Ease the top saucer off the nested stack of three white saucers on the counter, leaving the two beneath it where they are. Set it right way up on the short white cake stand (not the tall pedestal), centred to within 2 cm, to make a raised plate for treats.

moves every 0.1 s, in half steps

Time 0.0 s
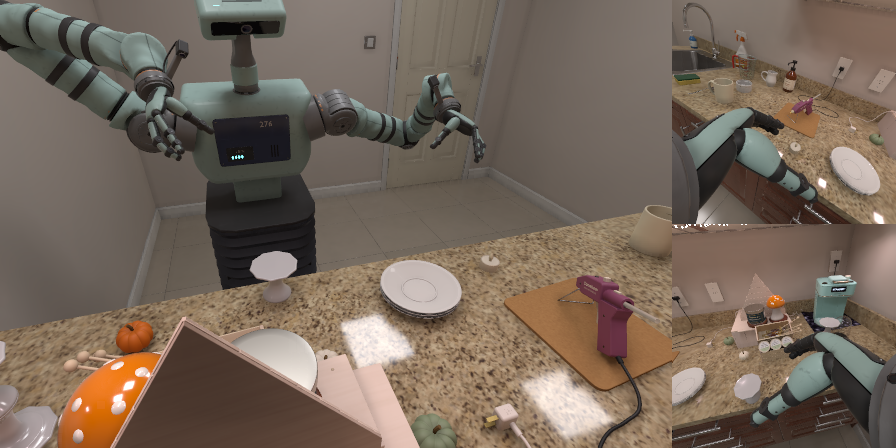C531 R441550403572568486475508404081t513490603i518589604m503590605e343508446 L572569440459556428411490544081t513510603i518411604m503411605e565590540

R498498502 L498496502
R496496501
R489490494500504498500
R478480485499510496500
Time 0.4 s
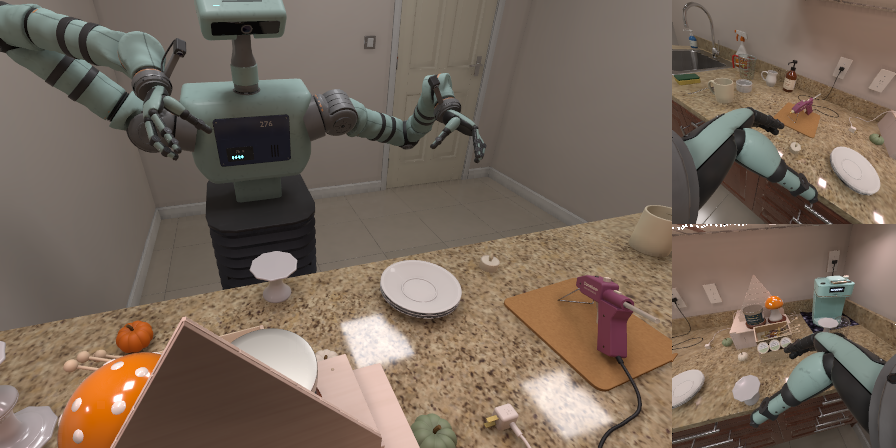C531 R440549401573567485473508404081t513490603i518589604m503590605e343508446 L573569441458556428411490544081t513510603i518411604m503411605e565590540

R464472473499518494500e481514511
R450466465501524490500e476518514
R439462458502526488500e467528511
R426460454504530487500e465534507
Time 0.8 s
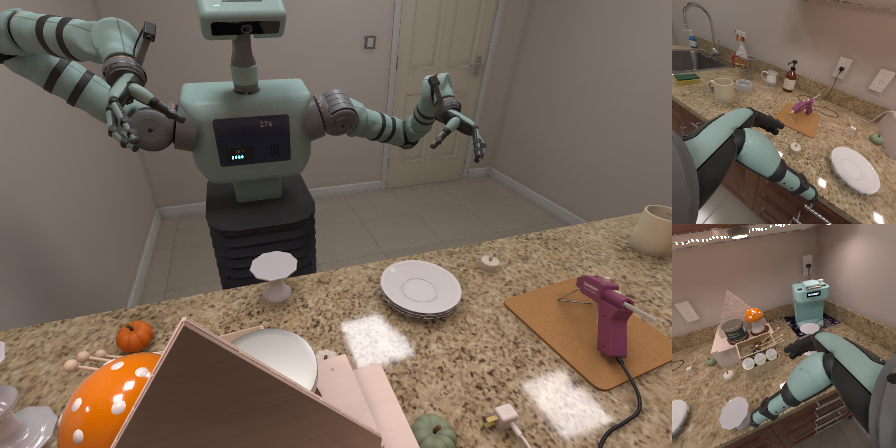C531 R429542392574562473457512410081t513490603i518589604m503590605e337513448 L573569441458556428411490544081t513510603i518411604m503411605e565590540

R418464454508532487500e464542501
R417472456514532486500e465548493
R419484457520528485500e469552484
R427496460524522486500e474556474
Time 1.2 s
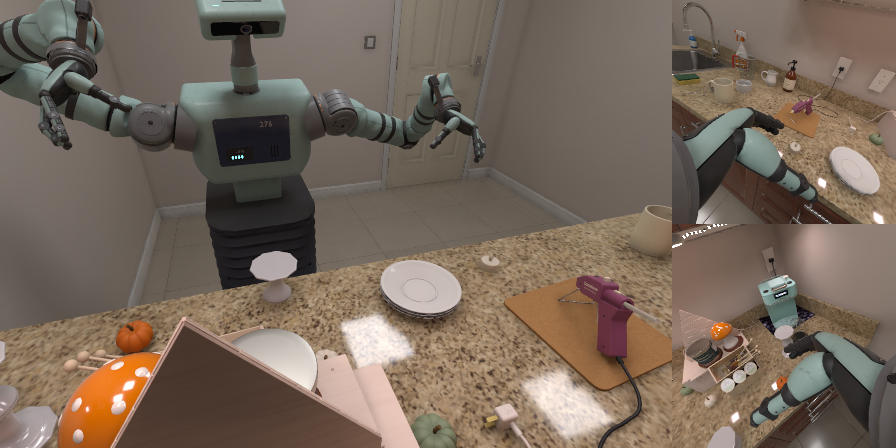C531 R411537382574557465442529423081t513490603i518589604m503590605e329525446 L572569441458556428411490544081t513510603i518411604m503411605e565590540

R440510464529516490500
R459522468532508495500e494550448
R479528471533500501500e507538440
R501528478534490509500e521530426
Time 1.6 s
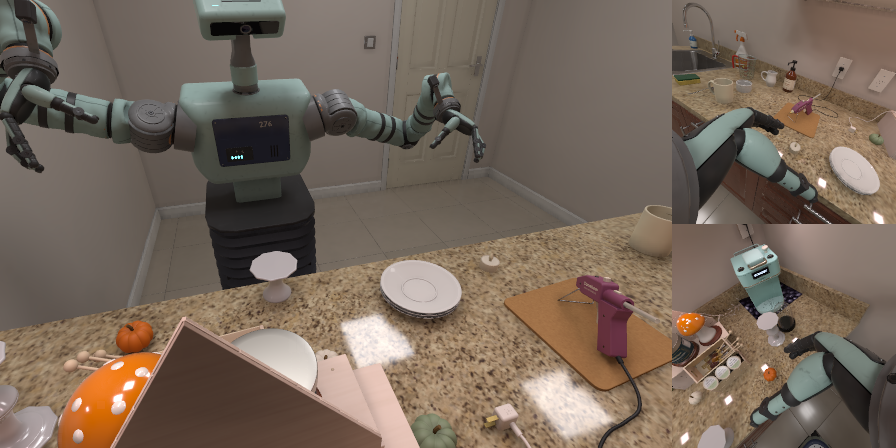C531 R404542375575563478441547435081t513490603i518589604m503590605e327536435 L572569440459556428411490544081t513510603i518411604m503411605e565590540

R531530479525478521500e541520409
R580530470497464533500e563518392
R627530467474458532500e589522380
R653534481473460520500e602528386
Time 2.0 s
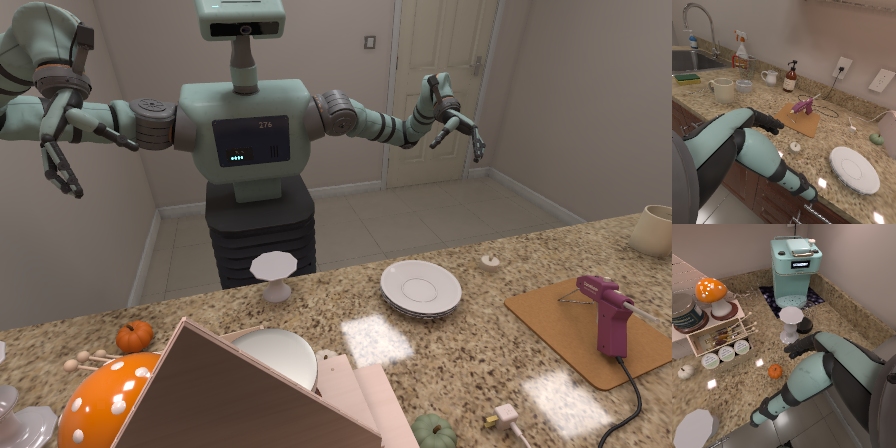C531 R424550369563578494451533419081t513490603i518589604m503590605e341541412 L572569440459556428411490544081t513510603i518411604m503411605e565590540

R662534502477462509500e607526405
R657530523478464503500e608526423
R647526539478466501500
R632522547480468501500
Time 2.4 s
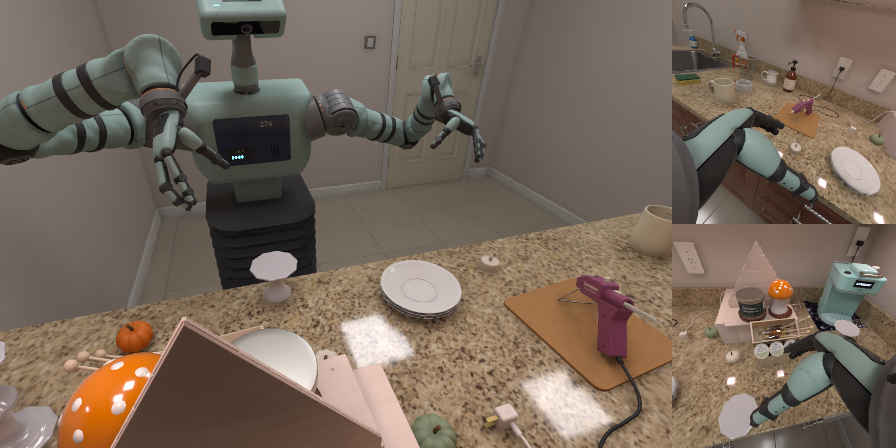C531 R458558375559580498474517405081t513490603i518589604m503590605e366545394 L573569441459556428411490544081t513510603i518411604m503411605e565590540

R617518551482470499500
R597516552484474498500
R576512549488478498500
R557508540491484497500
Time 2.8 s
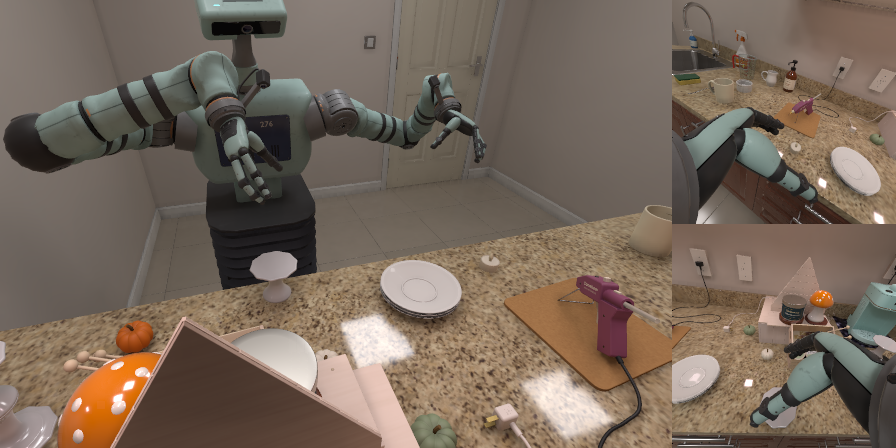C531 R478561385559581500492506401081t513490603i518589604m503590605e385547389 L573569441459556428411490544081t513510603i518411604m503411605e565590540

R535504529493488497500
R517500518
hold
hold
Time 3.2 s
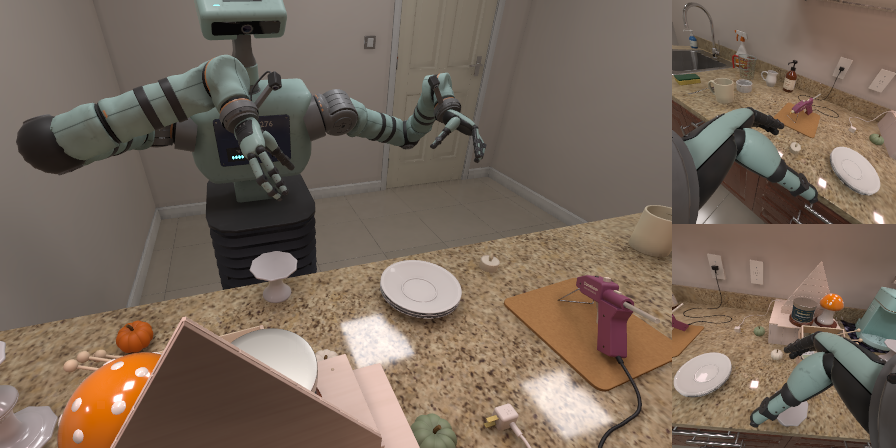C531 R482562388560580500496504400081t513490603i518589604m503590605e390547389 L573569441459556428411490544081t513510603i518411604m503411605e565590540

hold
hold
R496496503
R494494503
hold
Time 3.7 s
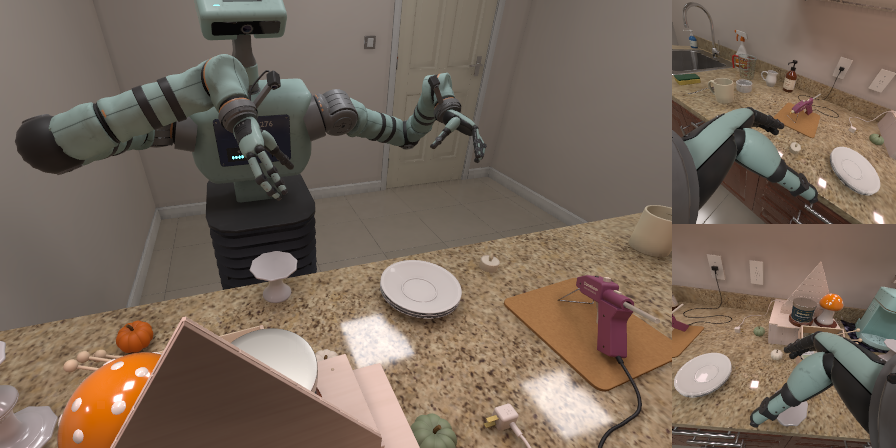C531 R482562388560580500495504400081t513490603i518589604m503590605e389547389 L573569441458556428411490544081t513510603i518411604m503411605e565590540

hold
L496496501
R502502500498498500500 L497498490502504498500
R512508496 L499502478501510494500
R523516491500498502500 L499508456503520491500
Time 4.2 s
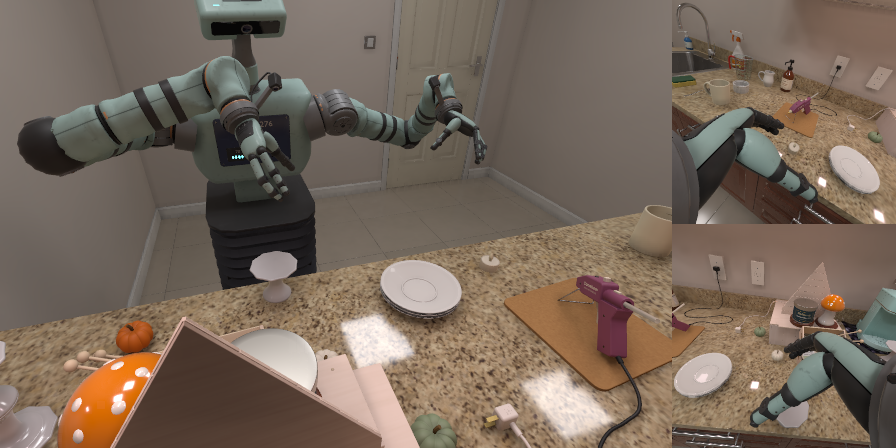C531 R483563388560580500496503400081t513490603i518589604m503590605e390548389 L573569438457557430412491547081t513510603i518411604m503411605e567589538

R536524485500498502500 L500512433506528487500
R549534479500496502500 L501518409508536483500e541474425
R559544473498496502500 L500524391509542480500e544470404
R565550472498496502500 L499528383509544480500e541464393
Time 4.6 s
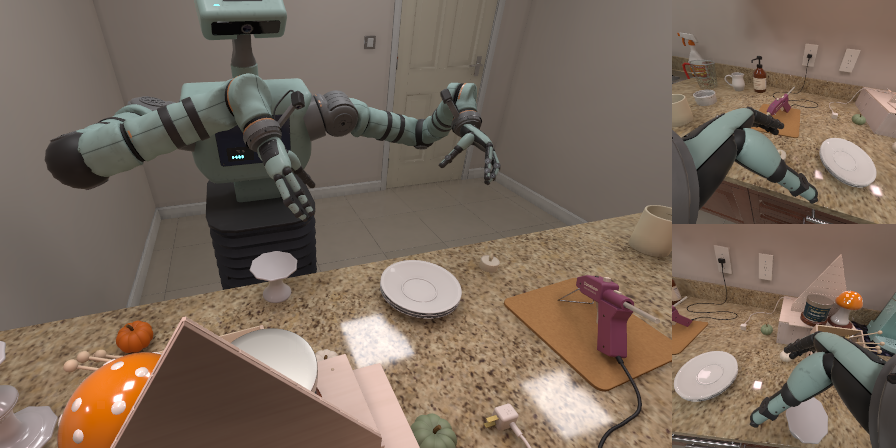C531 R494571383557582502499503400081t513490603i518589604m503590605e400555388 L573574419447566447427497568081t513510603i518411604m503411605e575583522

R567554474498496502500 L498532381509544478500e531468382
R567560474498496502500 L497538383509544476500e517486370
R567564476498494502500 L491546388509544478500e500510365
R565572478498494502500 L485558397507544479500e484526365
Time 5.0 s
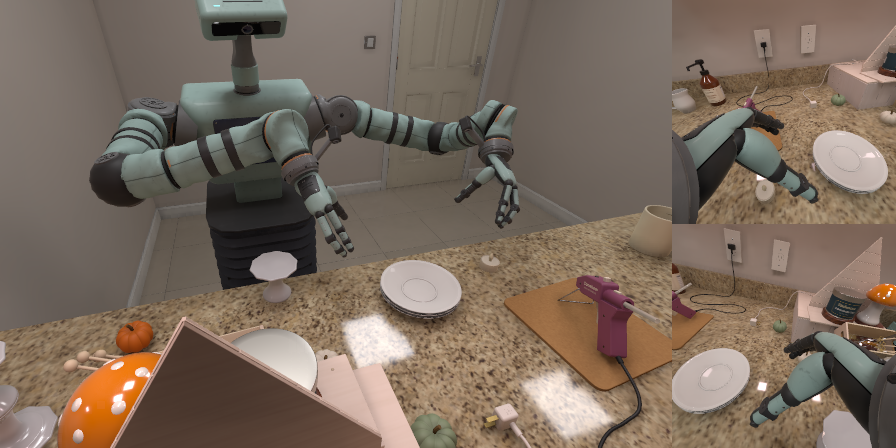C531 R510584377554584504503503400081t513490603i518589604m503590605e412564390 L573584394444578472454499589081t513510603i518411604m503411605e580580495

R562574483498496502500 L478566408507542479500e472530377
R549568489 L474566433507536481500
R534558495498498500500 L474558459506528485500
R518540501 L479542483502518490500
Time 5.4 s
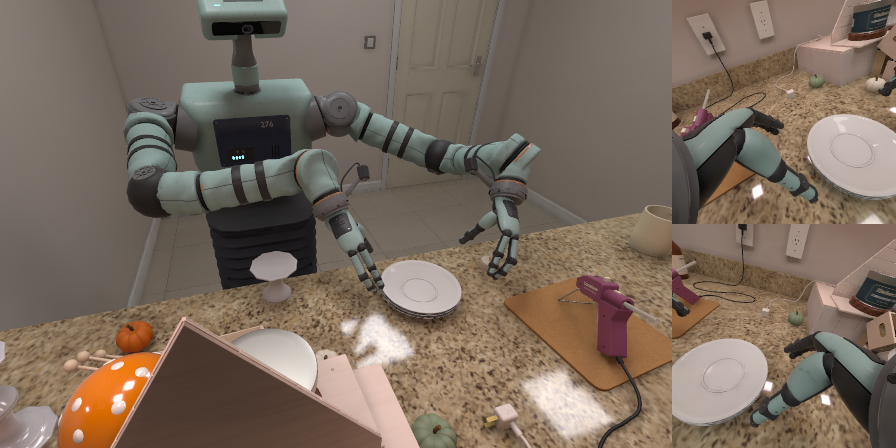C531 R521600374552585505505503400081t513490603i518589604m503590605e422572395 L569599379450586492481497598081t513510603i518411604m503411605e574585475

R509522503 L485526496499510494500
R503508504 L492510501
R498500502 L496500501
hold
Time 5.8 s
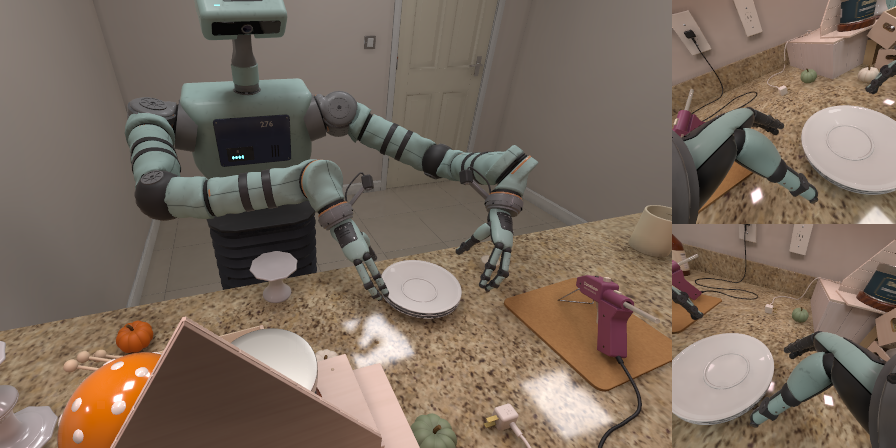C531 R523603374553585505505502400081t513490603i518589604m503590605e423573396 L568603379452587494485498599081t513510603i518411604m503411605e573587473

hold
hold
hold
L497494505
L495492505
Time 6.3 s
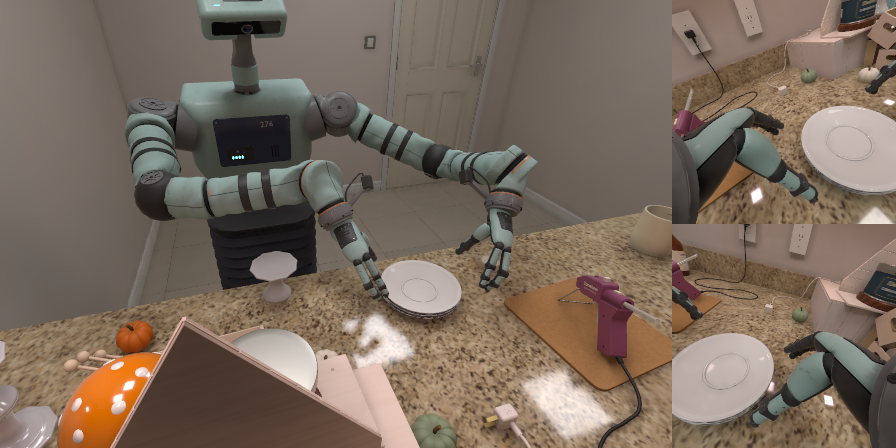C531 R523604374553585505505502400081t513490603i518589604m503590605e423574396 L567603379452587494485498599081t513510603i518411604m503411605e573587473

hold
hold
hold
R496502501500498500500 L496502501
R496508501 L494510501502500500500
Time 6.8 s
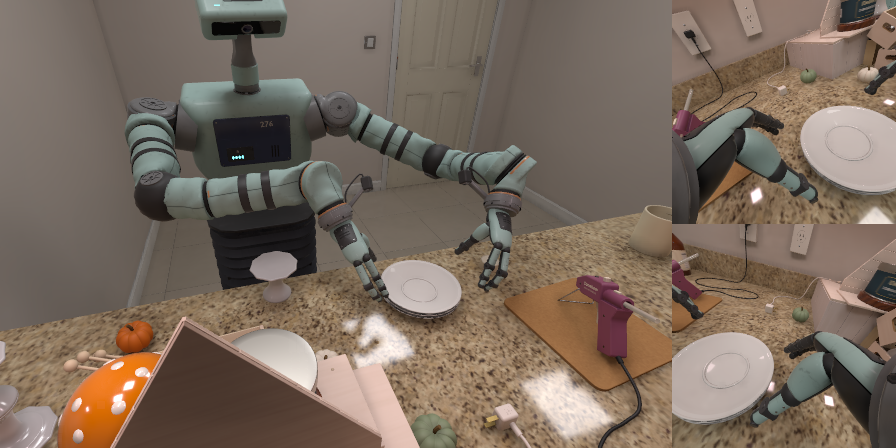C531 R523604374552585505506502400081t513490603i518589604m503590605e423574396 L567604379452587494485498599081t513510603i518411604m503411605e573587473

R494518499 L492520499
R496524499 L488528498
R498524498500498500500 L485526496500502498500
R502520500 L484520498
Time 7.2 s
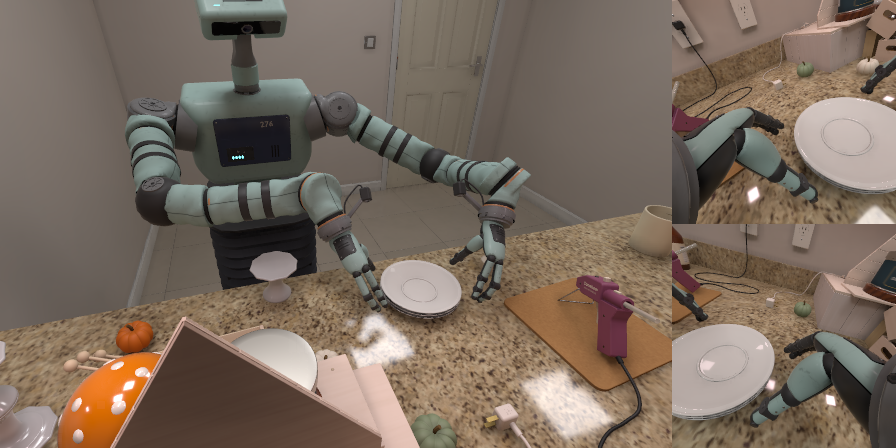C531 R523610373552585506507503400081t513490603i518589604m503590605e423577396 L565610378452588496486497599081t513510603i518411604m503411605e572590473

R506512501 L484510498500500500500
R510504502 L484504500
R512500502 L482500501
R510498502t500502501i500498501m500497500 L482496501t500498501i500502501m500503500
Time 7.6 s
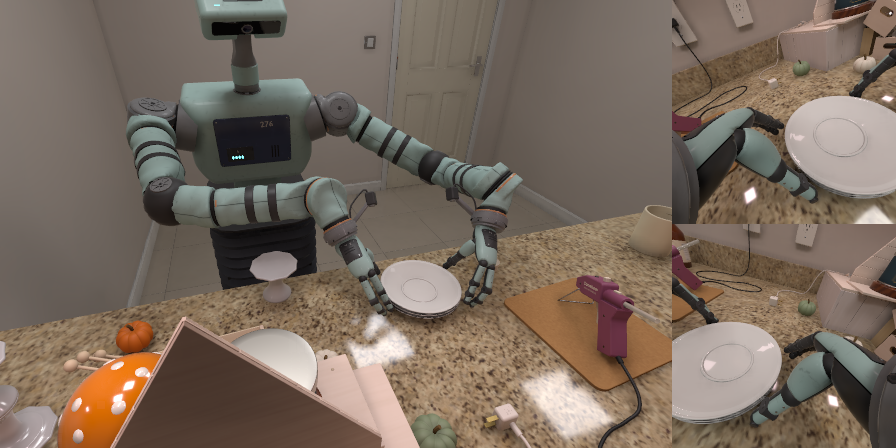C531 R525612373552585506507503400081t513490603i518589604m503590605e425577398 L561612377452588496486497599081t513510603i518411604m503411605e571592473

R510496502t500505501i500495501m500495500 L484494500t500495501i500505501m500505500
R509494503m500495500 L486496500t500496501m500505500
R503496504t500505500i500495500m500495500 Li500505500m500505500
R501496504t501505501i500498500m500500501 Lt501495501i500503501m500500501
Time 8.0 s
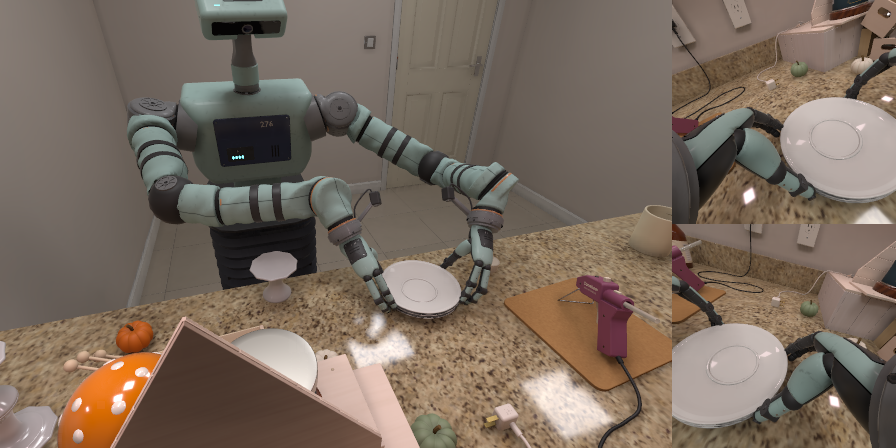C531 R527611373552585506507503400078t511493604i517585605m503583605e427577399 L560611377452588495485497599080t512508604i517415605m503417605e571592473

Rt502506502i500498501m500501500 L494496501t502493501m500499500
R498496502 Lt502492501i501505501m500501500
R498496502t503505502i501497502 Lt502494501
R498488502i501496501 L494488501m500501500
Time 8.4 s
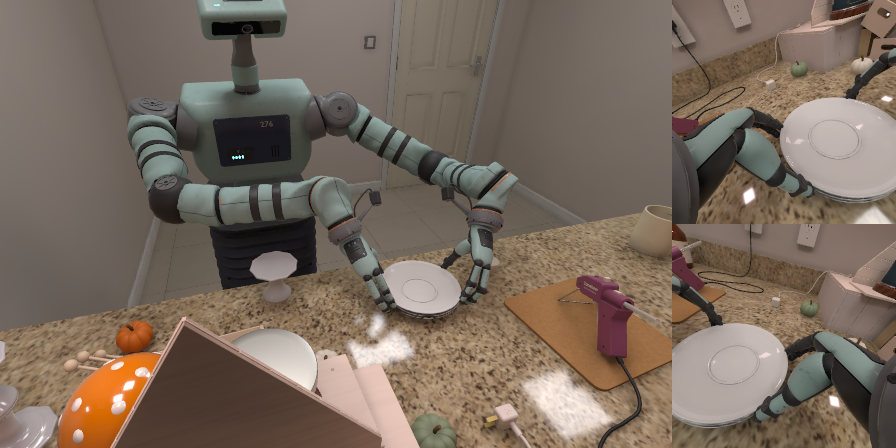C531 R527611373552585506507503400079t511494604i517586605m503585605e427577399 L560611377452588495485497599077t511506604i517414605m504417605e571592473

R498478502 L494478501
R496460503 L492460501
R490442503 L486442504
R472428504e481464483 L468426505
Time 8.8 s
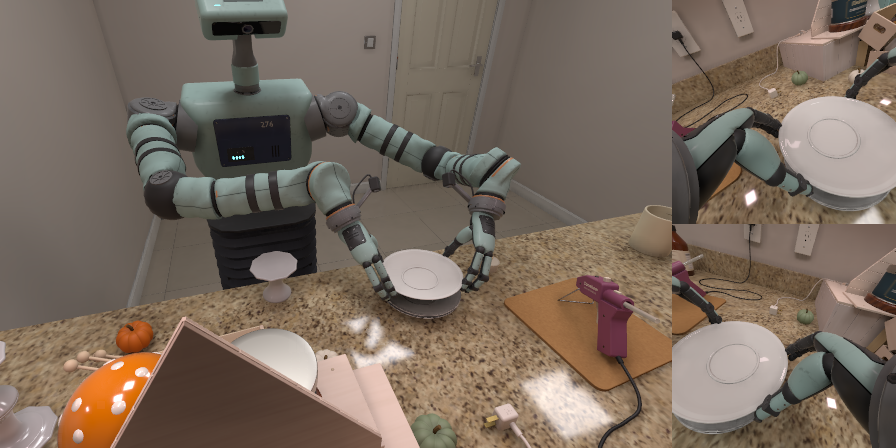C531 R526602373552585506507502400077t511495605i517584605m503585605e427574397 L558602377452588495485497599075t511504604i517416605m504417605e573588472

R452422505 L450422505
R428434507 L426434505
R410452507 L408452506e495488479
R402472506502500500500 L398474505t503498501i500503501e490500475
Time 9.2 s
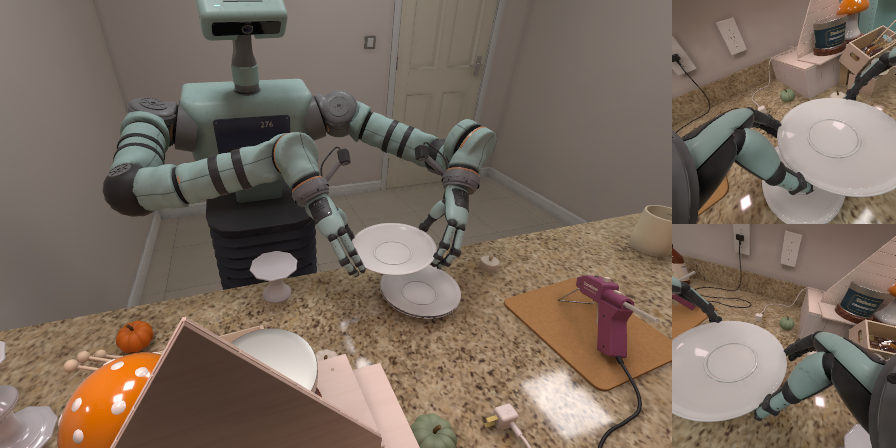C531 R509590374553585505507502400076t511496605i517584605m503585605e414568391 L542590378452588495485497599073t511502605i517417605m504417605e574582470

R398486507 L396486505i500502501e488504473
R396494507 L394494508e483506470
R396496507 L394496508e479506465
R396496507 L394496508e475504457
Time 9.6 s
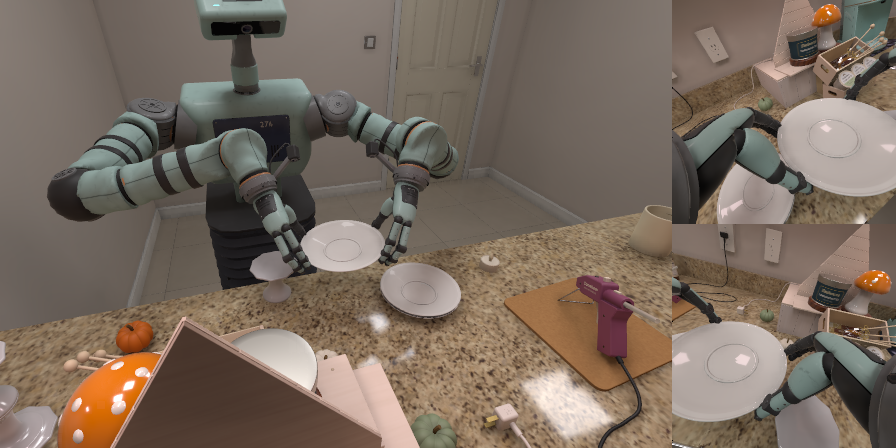C531 R487590375553585506507503400076t511496605i517584605m503585605e392569388 L520590379452588495485497599074t511503605i516416605m504417605e571583464

R396498507 L394498508e473504453
R398500507 L396498505e468504450
R404500508 L402498505e464504451
R418504508 L416504506e465508457
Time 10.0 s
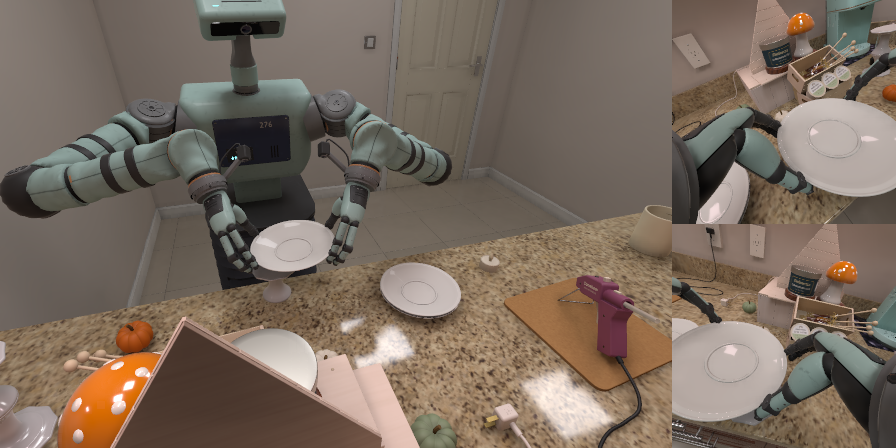C531 R466590376553585506507503400076t511496605i517584605m503585605e370569392 L498590379452588495485497599074t511503605i516416605m504417605e565583454

R438508507 L436508505
R462512506 L460512504
R482510503 L480512503
R494506503 L492508503
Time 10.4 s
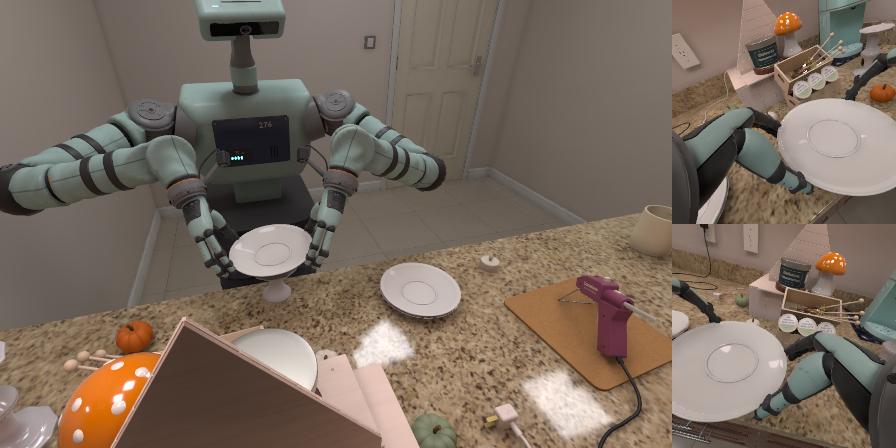C531 R458593376553585506507503400076t511496605i517584605m503585605e360570396 L491593380452588495486497599074t512503605i516416605m504417605e561585449

hold
hold
hold
R503502506 L500504502
R503506506 L501510504
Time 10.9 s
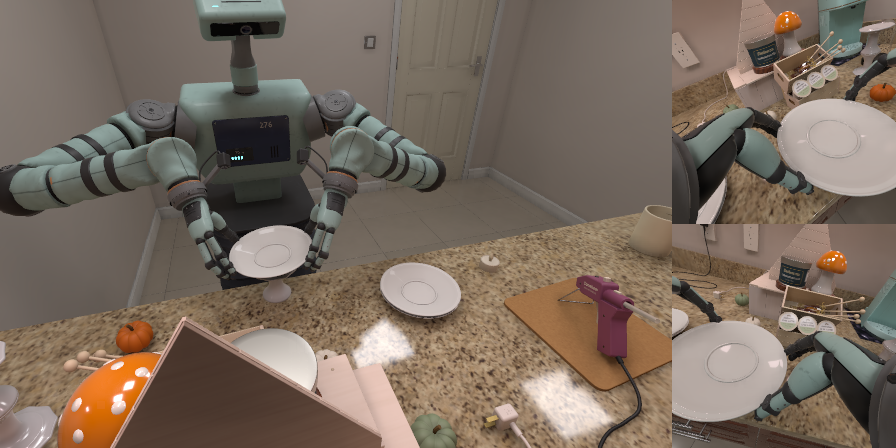C531 R458594376553585506507503400076t511496605i517584605m503585605e360571396 L491594380452588495486497599074t512503605i516416605m504417605e560586450

R503510506 L501512504
R503512506 L501514504
R503512506 L500514502
R501510504 L500510502
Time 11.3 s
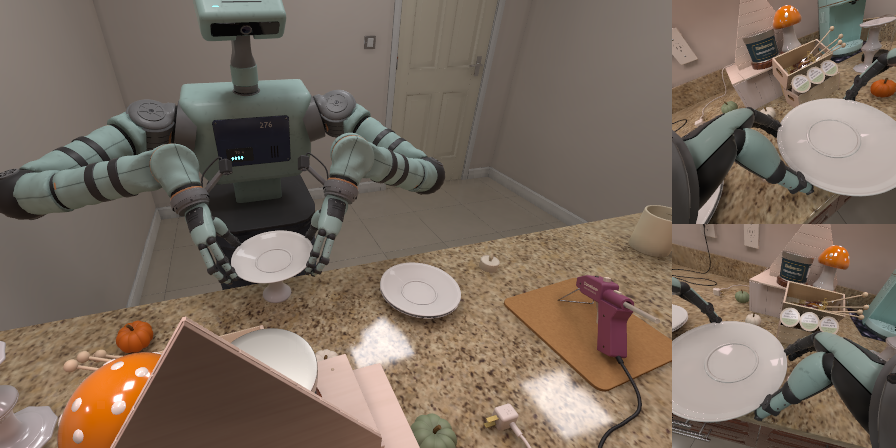C531 R458597377553585506507503400076t511496605i517584605m503585605e360573396 L491597380452587495486497599074t512503605i516416605m504417605e560588451

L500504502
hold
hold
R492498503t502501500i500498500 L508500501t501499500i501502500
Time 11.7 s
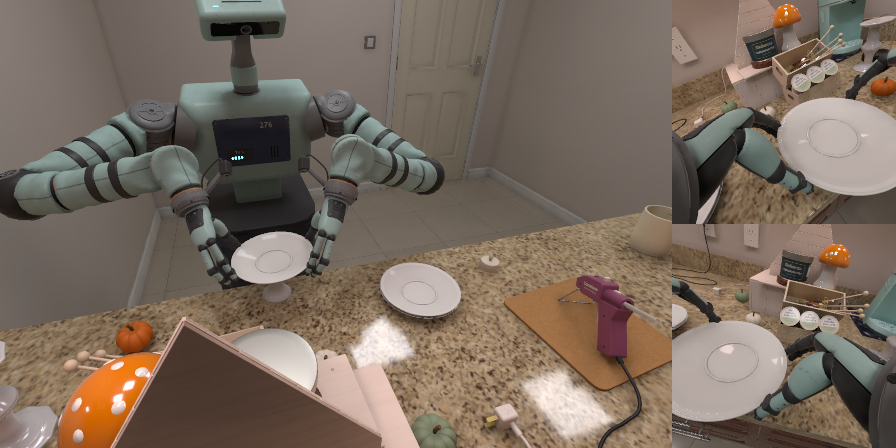C531 R458598377553585506507503400076t511496605i517584605m503585605e360573396 L491597381452587495486497599074t512503605i516416605m504417605e560588451

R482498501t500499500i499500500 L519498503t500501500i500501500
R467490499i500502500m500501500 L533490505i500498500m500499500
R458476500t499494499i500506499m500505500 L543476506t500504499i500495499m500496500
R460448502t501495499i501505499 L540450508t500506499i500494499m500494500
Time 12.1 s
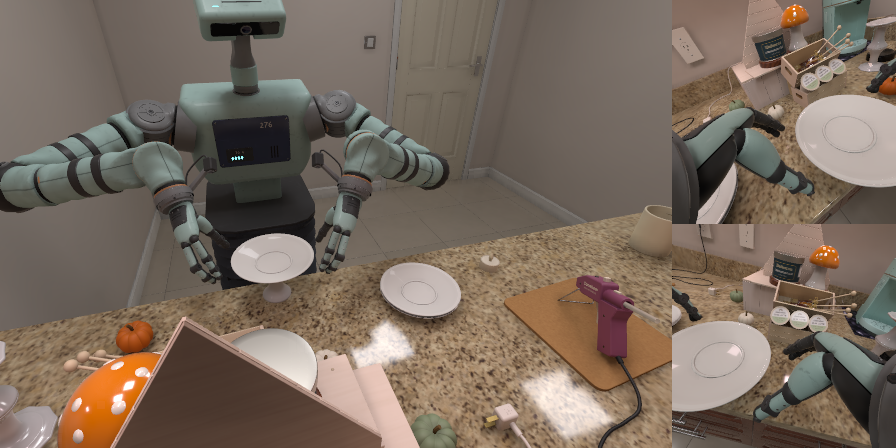C531 R451594376553585506507503400081t511493604i517587605m503588605e353571400 L499594381452587495486497599078t512505604i517414605m503415606e564587455

R465424507t501496499 L531426516t501506499i501496499m500495500
R462424528t501497499 L524422537e524450513
R454434547 L521432558e528456528
R454450555 L516448566t500501500e530462536
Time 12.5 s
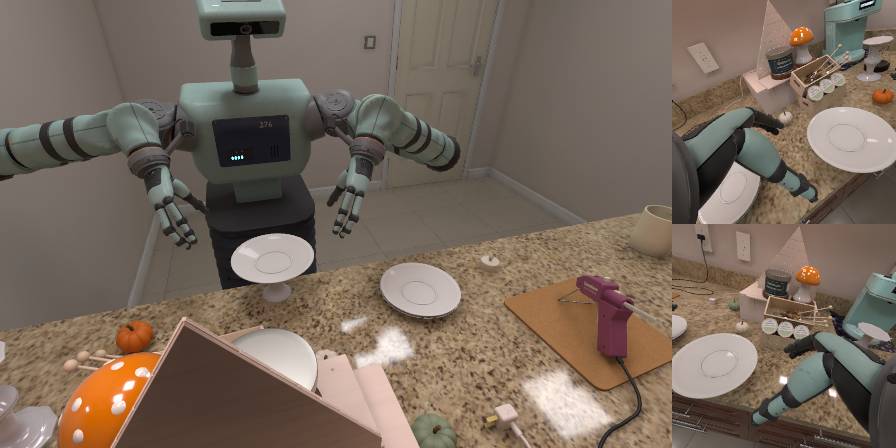C531 R442579383553585506507503400081t512490603i518589604m503590605e345558405 L504579390452588495485498599081t513510603i518411604m503411606e570576459

R459464553 L512464565
R471478539e477492524 L507478547
R483486523e491518507 L504486528
R491494509e498518500 L502494512
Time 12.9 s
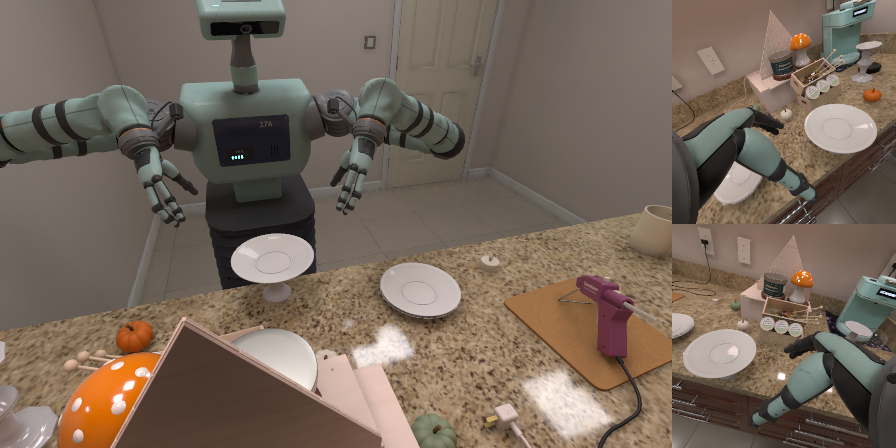C531 R436575390553585506507503400081t513489603i518589604m503590605e339555411 L505575399452588495485498599081t513511603i518411604m503411606e575571466

hold
hold
L501496504
hold
